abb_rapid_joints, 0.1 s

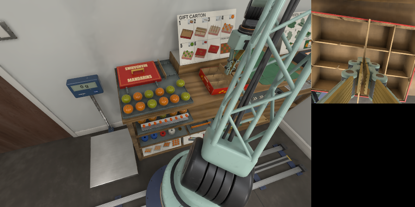R joints 57 32 109 -3 41 -34, 396 -593 92, -6 2 -100, -35 -94 0, 2. Torso joints 78. Camera 44 171 640, 53 -32 -79, -52 -86 0
MoveAbsJ [57.3,32.3,109.4,-3.3,40.9,-34.5], vmax, fine, tool0;
g_MoveTo 1.6;
Set_torso [77.8];

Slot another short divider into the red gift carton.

MoveAbsJ [58.0,32.4,111.3,-1.4,37.2,-36.6], vmax, fine, tool0;
g_MoveTo 0.0;
